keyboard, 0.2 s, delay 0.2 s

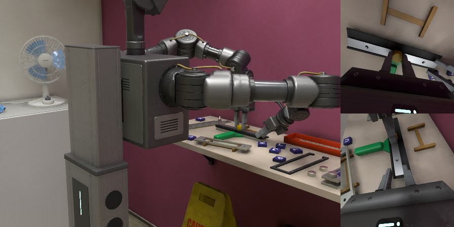R 372 437 1548, -48 64 60, 78 0 63, 30. L 301 428 1642, 0 100 0, 68 0 -73, 26. Base. Camera 468, 0 22 98, 100 0 0

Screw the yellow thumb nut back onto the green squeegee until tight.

L> e1 x26
